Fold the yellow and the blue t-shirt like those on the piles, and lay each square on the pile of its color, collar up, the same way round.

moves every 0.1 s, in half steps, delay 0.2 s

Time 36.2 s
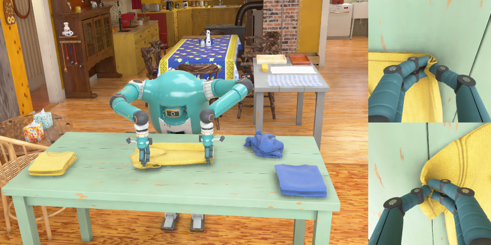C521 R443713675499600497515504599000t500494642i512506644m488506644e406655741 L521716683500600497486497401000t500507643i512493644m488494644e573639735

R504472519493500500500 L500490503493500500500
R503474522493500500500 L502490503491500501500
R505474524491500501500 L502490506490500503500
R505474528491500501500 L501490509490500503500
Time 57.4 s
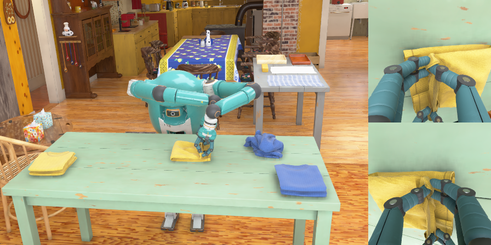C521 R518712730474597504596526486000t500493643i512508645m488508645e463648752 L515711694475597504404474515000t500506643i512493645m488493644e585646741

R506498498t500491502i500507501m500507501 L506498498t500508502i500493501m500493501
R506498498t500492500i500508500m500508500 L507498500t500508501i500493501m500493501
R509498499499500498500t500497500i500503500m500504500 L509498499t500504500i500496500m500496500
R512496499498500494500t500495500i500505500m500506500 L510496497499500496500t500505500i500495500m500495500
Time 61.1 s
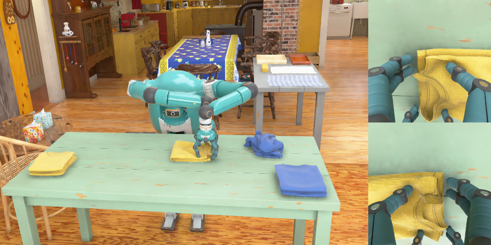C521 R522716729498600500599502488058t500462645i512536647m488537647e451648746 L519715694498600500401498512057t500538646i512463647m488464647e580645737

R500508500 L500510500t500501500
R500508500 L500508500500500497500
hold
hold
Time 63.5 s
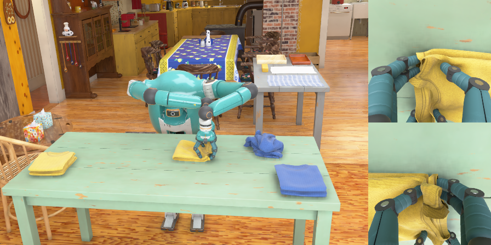C521 R522717729498600500599502488019t500483643i512519646m488519646e451649746 L519716694497600500401497512035t500527645i512475646m488476646e580645737

Rt500485502i500507500 Lt500504501
Rt500486502m500504500 Lt500504501
Rt500487503 Lt500504501
Rt500488503 L500508500t500505501
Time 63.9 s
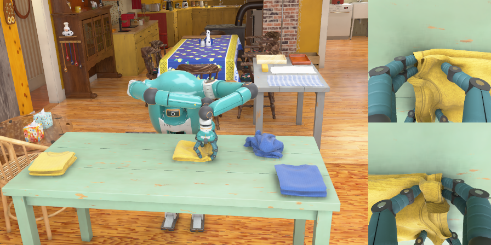C521 R522717729498600500599502488036t500476644i512529647m488529647e451649746 L519716694497600500401497512041t500529645i512471647m488471647e580645737

R497506500t500499501i500497499m500497499 Lt500499501i500502500m500502500
R497508500t500509499i500492499m500492499 L500510500t500492499i500507499m500507499
Rt500517496i500487497m500487497 Lt500486497i500511498m500511498
Rt500518495i500487497m500486497 Lt500486496i500512497m500512497
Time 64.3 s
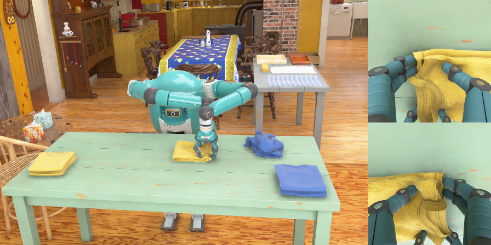C521 R522717729497600500599503488044t500469645i512530646m488530646e451649746 L519716694498600500401498512042t500529645i512470646m488470646e580645737

Rt500518495i500487497m500487497 Lt500486496i500511497m500511497
Rt500508499i500493499m500493499 Lt500494499i500506499m500506499
Rt500503500i500497500m500497500 Lt500499502i500502501m500502501
Rt500496502i500502501m500502501 L502506499t500502503i500500502m500499502
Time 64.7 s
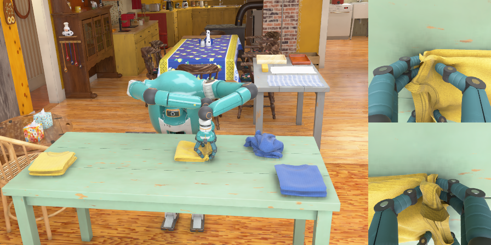C521 R521717729497600500599503488014t500485641i512517644m488516644e451649746 L519716694498600500401498512017t500516641i512482644m488482644e580645737

R502508499t500491503i500506502m500507502 L502508499t500503502i500499501
Rt500489504i500507502m500508502 L502510499t500503502i500499501
Rt500488504i500506502m500507502
Rt500488504 Lt500503502m500499501
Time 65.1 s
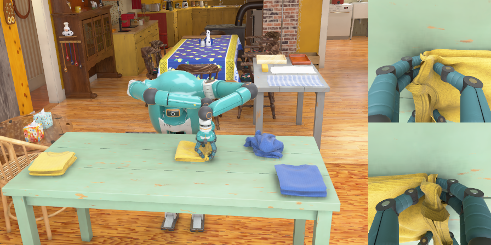C521 R522717729498600500599502488016t500485642i512518645m488518645e451649746 L519716694498600500401498512015t500515643i512483645m488483645e580645737

R498508501t500496503i500499500m500499500 Lt500504503i500499501
Rt500502501i500494499m500494499 Lt500505503i500498501m500498501
Rt500508498i500490497m500490497 L502508499t500507503i500497501m500497501
R500508500t500509497i500490497m500489497 Lm500497500
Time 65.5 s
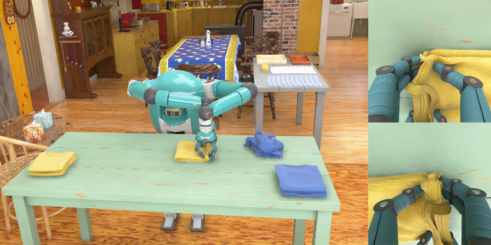C521 R522717729498600500599502488026t500480643i512524647m488524647e451649746 L519716694498600500401498512016t500515643i512482646m488482646e580645737

Rt500506499i500494499m500494499 Lt500508502i500498500
Rt500501501i500498500m500498500 Lt500510503
Lt500508503i500501500m500502500
Rt500500501i500499500m500499500 L500508500t500502501i500503499
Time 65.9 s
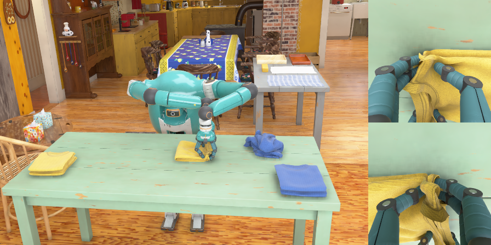C521 R522717729497600500599503488013t500486643i512516645m488516645e451649746 L519716694498600500401498512022t500518644i512479647m488479646e580645737

R500508500t500499501m500500501 Lt500496499i500506498m500506498
Rt500498502i500500501m500501501 Lt500490497i500510497m500509497
Rt500502500i500497499m500498499 Lt500485494i500514495m500513495
Rt500506499i500493498m500493498 Lt500483493i500514495m500514495
Rt500507498i500492497m500492497 L503508500t500487495
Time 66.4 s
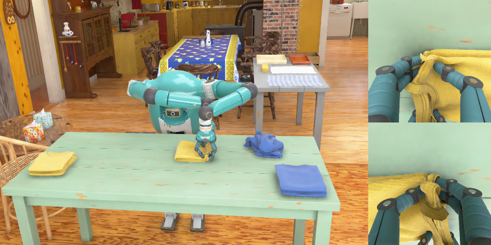C521 R522717729497600500599503488014t500486643i512517646m488517646e451649746 L519716694498600500401498512014t500515643i512483645m488484645e580645737

Ri500494498m500494498 L502508499t500491497i500507498m500507498
R503506500t500505499m500496499 L503510498t500493498i500505499m500504499
Rt500503499i500497499m500497499 Lt500496499i500503500m500503500
R502508499t500509497i500492498m500493498 Lt500490497i500508498m500507498
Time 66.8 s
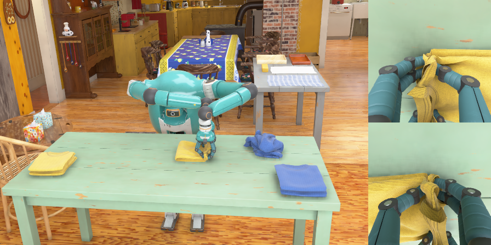C521 R521717729497600500599503488010t500487643i512515645m488514645e451649746 L518716694498600500401498512004t500510642i512488644m488489644e580645737

Rt500515493i500487495m500488495 Lt500490496i500509497m500508497
Rt500517492i500486494m500486494 Lt500485493i500513495m500512495
Rt500517492i500485494m500486494 L504508499t500484493i500513495m500513495
Li500513495
L504510499t500484492i500513495
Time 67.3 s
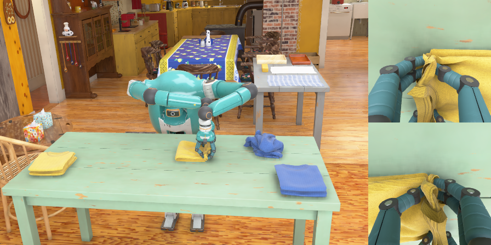C521 R521717729497600500599503488007t500488643i512513645m488513645e451649746 L518716694498600500401498512004t500510642i512488644m488489644e580646737

Li500514495m500513495
Lt500484492
hold
Lt500483492i500514494
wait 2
R501502502 L503504498
R501496502 L502498499m500514494
R500488500t500517492 L500488500
R498478501 L500478500
R498472501 L497474500i500515494
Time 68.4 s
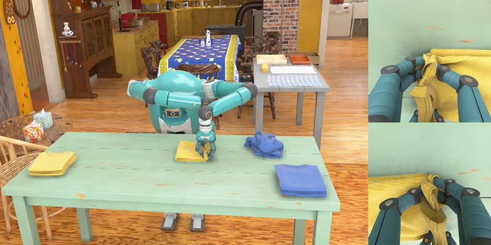C521 R521717729497600500599503488007t500489643i512513645m488512645e451649746 L519716694498600500401498512004t500510643i512489645m488489645e580645737

R497472500m500486495 L497474500
R497472500 L497472500
R498472501 L497472500t500482491
R498472501i500485494 L498474501500498500500
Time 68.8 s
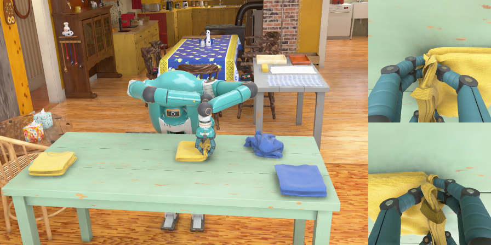C521 R521711730498600500599502488007t500489643i512513645m488513645e450646746 L518710694499600501401499512003t500510643i512489645m488489645e580643737

R498474501502500499500m500486494 L498474501
R497474500t500518492 L497472500
R497474500 L497474500m500515494
R498478501t500518491 L497480500
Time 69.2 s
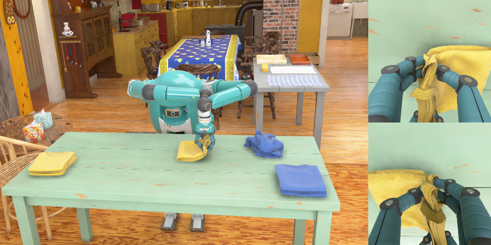C521 R521705730498600500599502489007t500489643i512513645m488512645e449643746 L518704695498600500401498511003t500509643i512489645m488489645e579641738

R498486501i500484494m500485494 L498486501
R500494500 L500494500
Re498492501
Ri500483493
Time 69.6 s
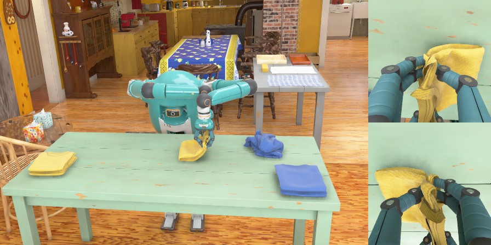C521 R520700730498600500599502488007t500489644i512514646m488512645e448641746 L517700695499600500401499511003t500509644i512489645m488489645e579640738

Rt500519490
R498500501
R497496500 L497496500
R496490501 L493490500
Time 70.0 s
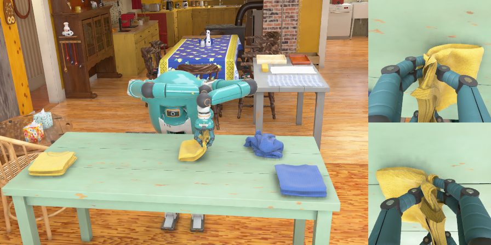C521 R520700730498600500599502488007t500489644i512513646m488512646e449641747 L517699695499600500401499511003t500509644i512489645m488489645e579640738

R492484503 L491484501
R490482503 L491480501
R488478501 L488476501
R487472502500498500500 L486474500
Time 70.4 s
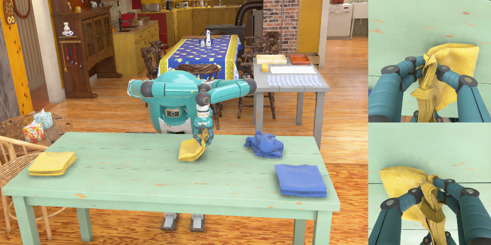C521 R519698730498600501599502489007t500489644i512513646m488512646e447640746 L516697695499600500401498511003t500509644i512489645m488489645e578639738

R482468503e484476502 L484470502501500502500e489484498
R480466502 L482466503501498502500e487480499
R478462503 L480462502
R475460503501498502500 L477460502
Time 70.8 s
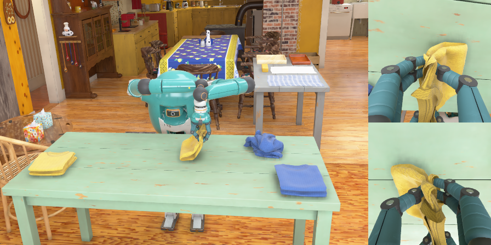C521 R515691730498600500599502489007t500489644i512513646m488512646e444636746 L513691695498600501401498511003t500509644i512489645m488489645e576637737

R473458504 L475458503500498503500
R471456504500498503500 L472458502
R471458504501496504500 L472458502501498502500
R471462504 L472460502501496502500
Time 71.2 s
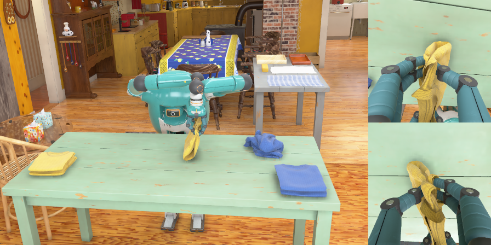C521 R510682731497600501600503490007t500489644i512513646m488512646e439631747 L508682696497600501400497509003t500509644i512489645m488489645e572633736

R470466502500498503500 L472464502500496503500
R467468501500496503500 L473468500500496503500
R466468500501492504500e477478506 L474468498501492504500
R463468499501488504500 L476470497501490504500
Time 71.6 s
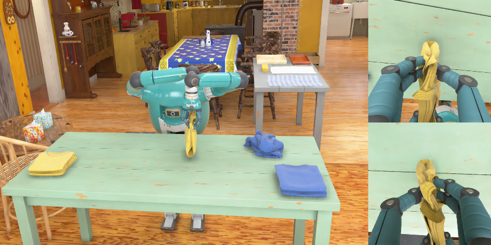C521 R503674731495600500600505493007t500489644i512513646m488512646e434627747 L501673696495600501400495507003t500510644i512489645m488489645e567630735

R462470498501486504500 L478470496501486504500
R459470494499484506500 L478470493499482506500
R455472492500480507500 L480472492499480506500i500515493
R454472491500476507500 L483472493499476506500
